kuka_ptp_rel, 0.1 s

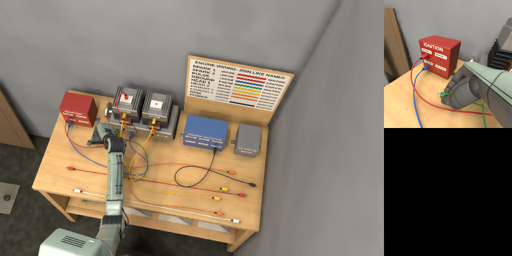R joints -20 23 87 25 -72 11, 641 338 49, -19 46 -87, 94 33 -3, 1, tips 20 42 150, 21 70 152, 8 54 76, -14 51 68. Torso joints 588. Base. Camera 36 -247 1746, 43 8 -90, 30 -95 6

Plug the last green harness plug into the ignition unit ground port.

PTP_REL {A1 -0.04, A2 0.13, A3 -0.13, A4 -0.03, A5 0.01, A6 0.04}
GRIP(0.0)
SET_ring({ring_x 0.0, ring_y -1.3, ring_z 2.0})
